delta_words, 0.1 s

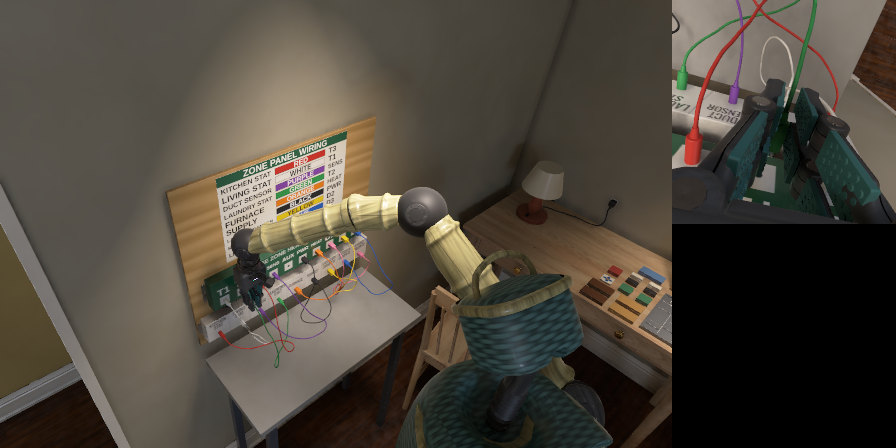R -201 1062 932, -1 100 1, -75 0 -66, 12. Camera 1332, 3 63 78, 100 -5 0

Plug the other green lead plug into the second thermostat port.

R left 8 down 2 away 10 tipaway 0 close 12
